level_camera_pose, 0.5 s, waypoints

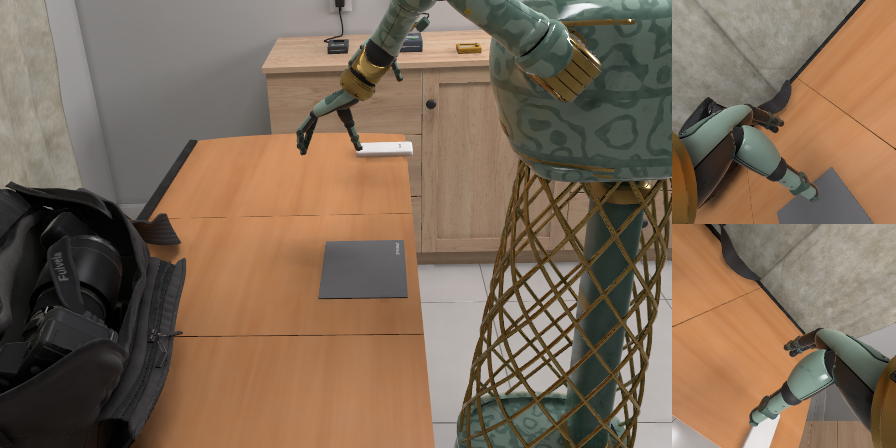R 66 426 1523, 0 100 0, -100 0 5, 81, tips 13 -10 103, 18 89 104, 3 90 105. L -32 465 1222, 0 100 0, 100 0 -5, 81, tips 13 10 103, 18 -89 104, 3 -89 105. Camera 656, -2 45 89, 100 5 0
R517606631500600500400500505081t500500500i500500500m500500500 L492616556500600500600500495081t500500500i500500500m500500500

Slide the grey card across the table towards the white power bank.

R517607631 L492616555500600500600500495059t551439481i504475484m500475491
